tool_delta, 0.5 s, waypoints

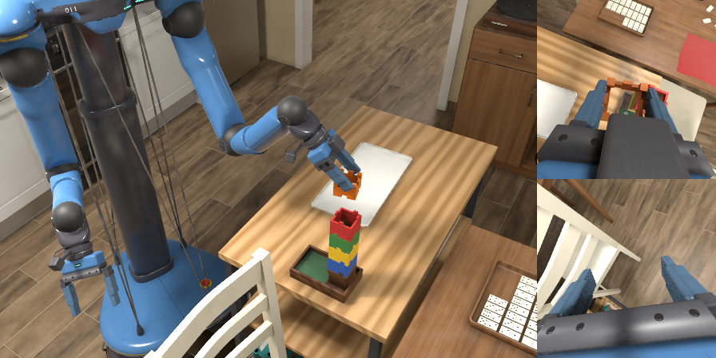R -458 1052 790, 24 79 -57, -97 24 -8, 94. L 172 862 1017, 63 73 -25, -37 0 -93, 57. Base. Camera 1201, -2 65 76, 100 4 0

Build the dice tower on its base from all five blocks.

R500500500 L504565521483500518490 B500500500
